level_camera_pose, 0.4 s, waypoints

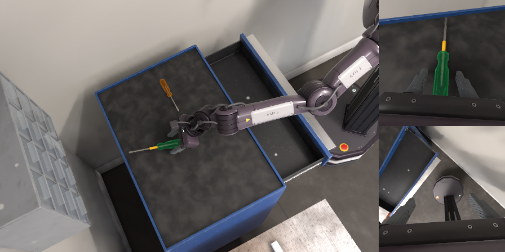R 222 829 929, 0 100 0, 31 0 95, 110. L -175 1174 446, -63 77 -11, -17 0 99, 57. Camera 2159, -9 91 40, 100 10 0
R555707482500600500531500595110 L456793361437577489483500599057

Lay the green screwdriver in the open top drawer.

L456795361437577489483500598057
